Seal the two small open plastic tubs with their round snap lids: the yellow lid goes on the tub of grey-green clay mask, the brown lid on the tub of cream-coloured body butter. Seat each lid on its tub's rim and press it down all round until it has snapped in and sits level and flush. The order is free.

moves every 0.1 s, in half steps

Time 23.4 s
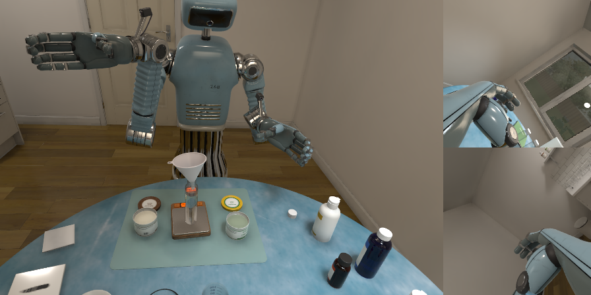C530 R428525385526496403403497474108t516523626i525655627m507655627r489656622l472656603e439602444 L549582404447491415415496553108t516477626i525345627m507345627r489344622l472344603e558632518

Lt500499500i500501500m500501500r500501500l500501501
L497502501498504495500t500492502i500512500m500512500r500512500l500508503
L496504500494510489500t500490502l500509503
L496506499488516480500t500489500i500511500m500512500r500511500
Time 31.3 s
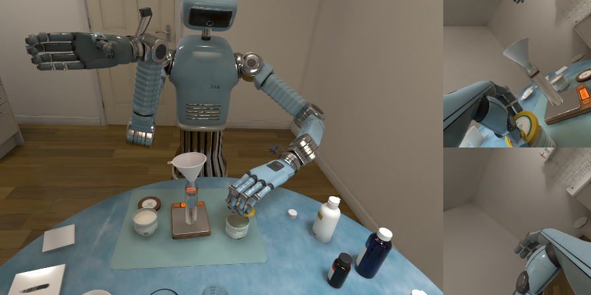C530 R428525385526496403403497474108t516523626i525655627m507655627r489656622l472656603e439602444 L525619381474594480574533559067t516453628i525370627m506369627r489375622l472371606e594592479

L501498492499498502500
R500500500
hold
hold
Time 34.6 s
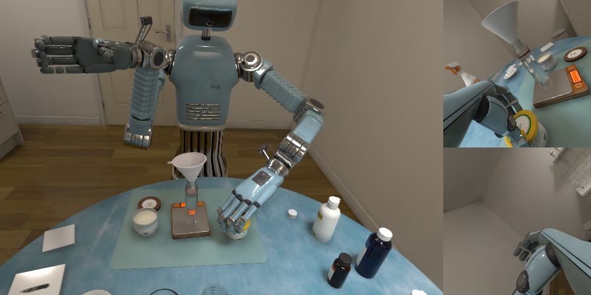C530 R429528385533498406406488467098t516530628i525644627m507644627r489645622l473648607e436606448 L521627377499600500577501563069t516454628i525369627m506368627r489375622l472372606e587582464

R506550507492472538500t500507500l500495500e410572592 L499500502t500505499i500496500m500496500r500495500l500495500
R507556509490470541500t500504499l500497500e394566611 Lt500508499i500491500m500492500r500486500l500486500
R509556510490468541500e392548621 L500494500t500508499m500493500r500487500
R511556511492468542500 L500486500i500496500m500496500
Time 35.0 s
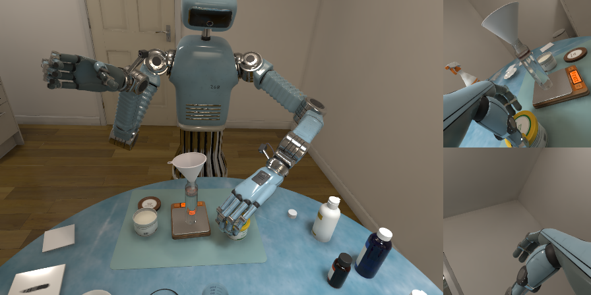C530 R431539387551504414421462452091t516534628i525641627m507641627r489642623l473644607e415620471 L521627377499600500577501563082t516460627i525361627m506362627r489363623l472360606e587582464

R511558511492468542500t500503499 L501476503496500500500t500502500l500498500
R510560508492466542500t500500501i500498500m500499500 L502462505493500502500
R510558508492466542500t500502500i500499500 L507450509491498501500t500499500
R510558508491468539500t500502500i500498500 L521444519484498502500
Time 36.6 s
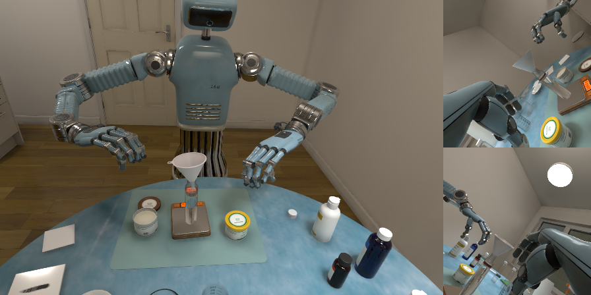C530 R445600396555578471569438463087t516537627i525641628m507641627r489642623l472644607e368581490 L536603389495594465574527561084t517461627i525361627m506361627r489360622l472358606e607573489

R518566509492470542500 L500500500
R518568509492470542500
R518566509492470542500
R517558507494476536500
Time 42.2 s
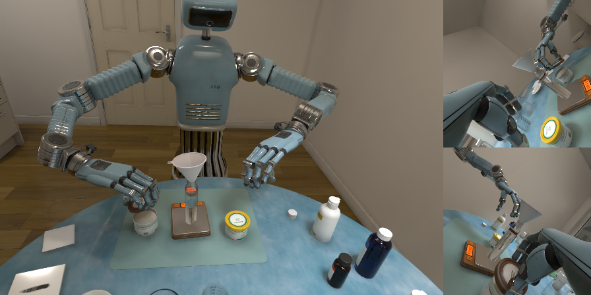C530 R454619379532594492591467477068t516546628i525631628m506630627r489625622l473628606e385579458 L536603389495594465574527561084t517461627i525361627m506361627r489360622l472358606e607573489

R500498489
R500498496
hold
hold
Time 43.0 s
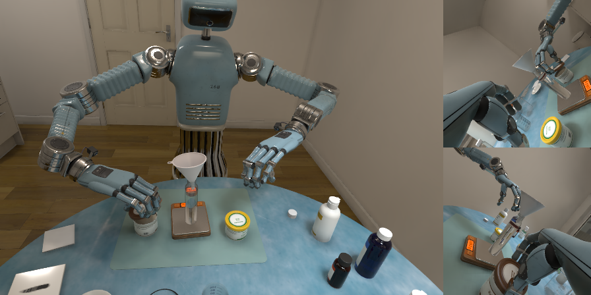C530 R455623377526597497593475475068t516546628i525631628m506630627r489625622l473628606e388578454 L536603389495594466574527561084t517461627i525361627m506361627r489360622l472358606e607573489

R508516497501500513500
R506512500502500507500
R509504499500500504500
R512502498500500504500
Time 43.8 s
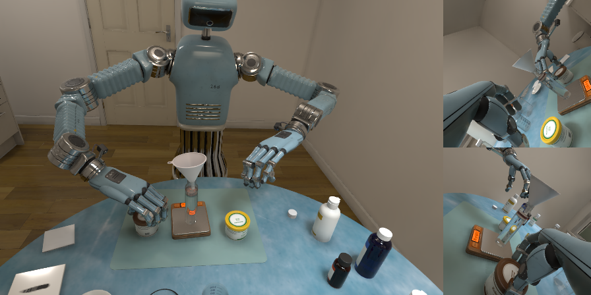C530 R458626376507600501596493474068t516546628i525631628m506630627r489625622l473628606e392573449 L536603389495594465574527561084t517461627i525361627m506361627r489360622l472358606e607573489

R502506501
hold
R499504502500500500500
hold
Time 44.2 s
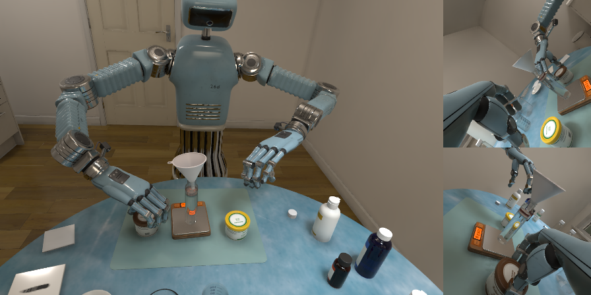C530 R458627376502600502597499474068t516546628i525631628m506631627r489625622l473628606e393571448 L536603389495594465574527561084t517461627i525361627m506361627r489360622l472358606e607573489

hold
R499508502t501506501i499494500m500496500
R499510502t501508501i499493500m500495500
R499514502
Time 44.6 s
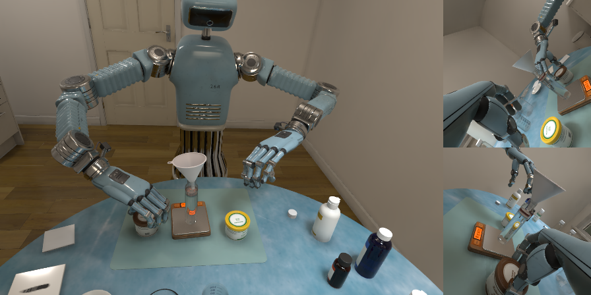C530 R458627376502600502597499474068t516546628i525630627m506630627r489625622l473628606e393571448 L536603389495594465574527561084t517461627i525361627m506361627r489360622l472358606e607573489

R499516502
R499520502
R499522502
R499522502
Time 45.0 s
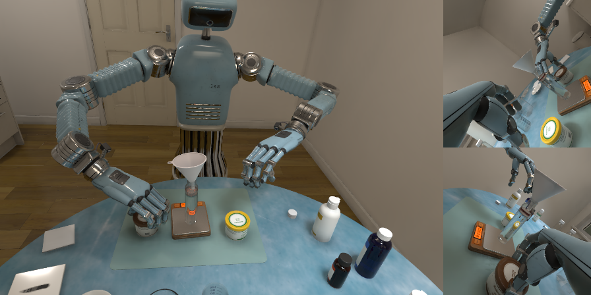C530 R458628376502600502597498474068t516546628i525630627m506630627r489625622l473628606e393571448 L536603389495594465575527561084t517461627i525361627m506361627r489360622l472358606e606573489

R499524502
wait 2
R499516502t500505500i500497500m500498500
R499508502t500501500i500500501m500500501
R497504501t500498500i500502500m500502500r500502500l500502500
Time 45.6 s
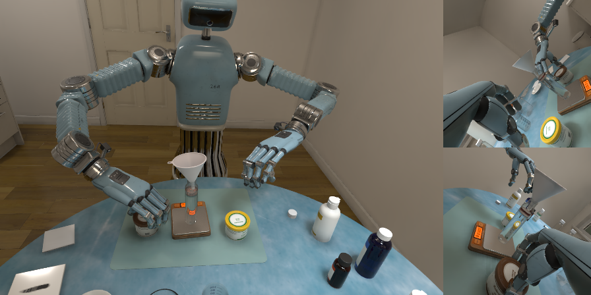C530 R458627376502600502597499474069t516545628i525631627m506630627r489625622l473628606e393571448 L536603389495594465574527561084t517461627i525361627m506361627r489360622l472358606e607573489

R499502502t500495500i500504500m500504500r500505500l500505500
R499500502t500492500i500508500m500509500r500514500l500514500
R499496502t500492499r500513500l500511500
R500486500t500496499m500505500
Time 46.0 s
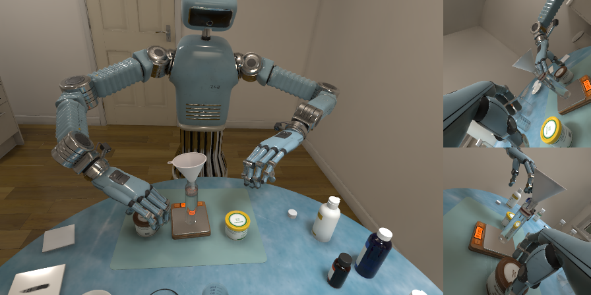C530 R458627376502600503597499474084t516538628i525638627m506638627r489637623l472640606e393571448 L536603389495594465574527561084t517461627i525361627m506361627r489360622l472358606e607573489

R499476502496500499500t500500499i500501500l500502500
R495460502495500496500t500502500l500502500
R488448504491500494500
R475444509484502492500
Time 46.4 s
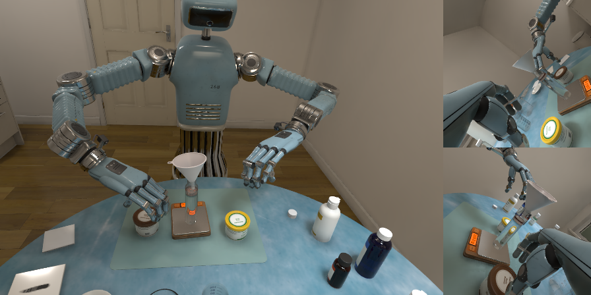C530 R457619376504600498597495474084t516539627i525639627m506639627r489640623l472643606e389568450 L536603389495594465574527561084t517461627i525361627m506361627r489360622l472358606e607573489

R459446516479502488500
R445450519476502484500
R441456520476502484500
R448464516481502488500
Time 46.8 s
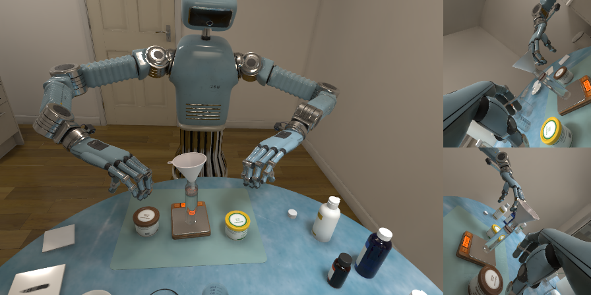C530 R446608379514597480595481475085t516539627i525639627m506639627r489640623l472643606e378565463 L535603389494594465575527561084t517461627i525361627m506361627r489360622l472358606e606573489

R461474513485502490500
R473482509490502492500
R483490506493500495500
R492494503
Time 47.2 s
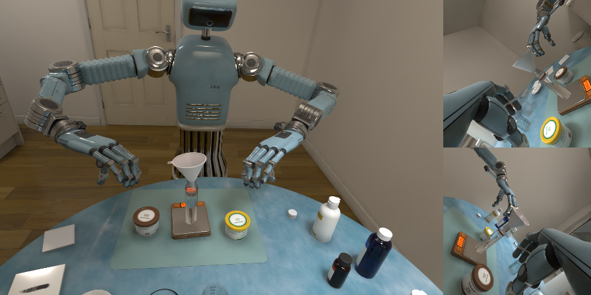C530 R440603381520594471593473476085t516539627i525639627m506639627r489640623l472643606e373565470 L536603389495594465574527561084t517461627i525361627m506361627r489360622l472358606e607573489

hold
hold
hold
hold
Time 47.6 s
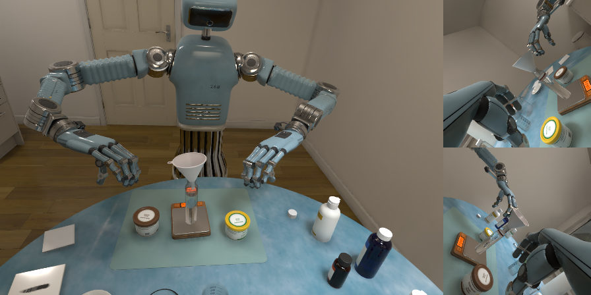C530 R440603381520594471593473476084t516539627i525639627m506639627r489640623l472643606e373565470 L536603389495594465574527561084t517461627i525361627m506361627r489360622l472358606e607573489

hold
hold
hold
hold
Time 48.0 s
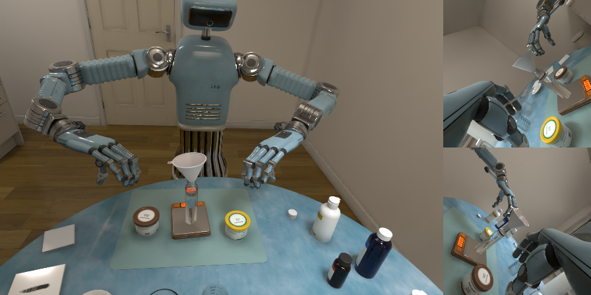C530 R440603381520594471593473476084t516539627i525639627m506639627r489640623l472643606e373565470 L536603389495594465574527561084t517461627i525361627m506361627r489360622l472358606e607573489

hold
hold
hold
hold
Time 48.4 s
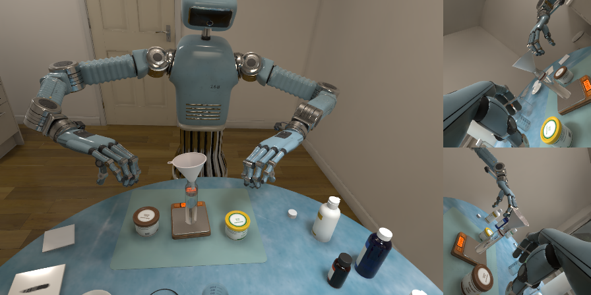C530 R440603381520594471593473476084t516539627i525639627m506639627r489640623l472643606e373565470 L536603389495594465574527561084t517461627i525361627m506361627r489360622l472358606e607573489

hold
hold
hold
hold
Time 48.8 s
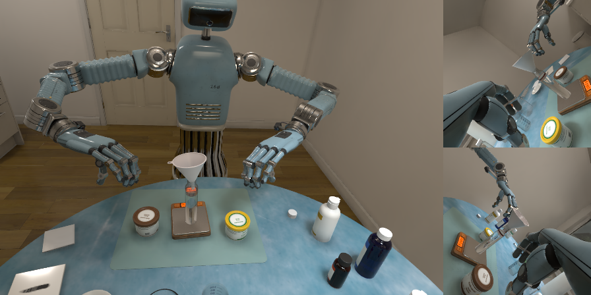C530 R440603381520594471593473476084t516539627i525639627m506639627r489640623l472643606e373565470 L536603389495594465574527561084t517461627i525361627m506361627r489360622l472358606e607573489

done
